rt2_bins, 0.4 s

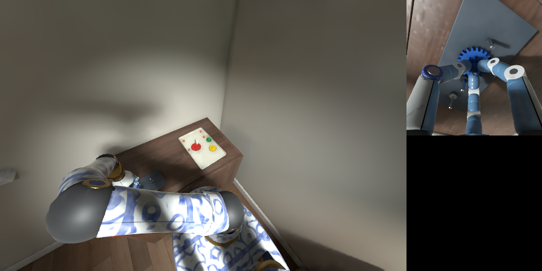R 417 295 46, -2 1 -100, 100 0 -2, 13, tips 0 -14 146, 12 7 146, -14 7 146. Base. Camera 7 111 754, 57 -34 -75, -51 -86 0

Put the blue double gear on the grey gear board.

0 128 128 128 128 128 128 213 128 120 131 137 133 130 118 134 132 128 128 128
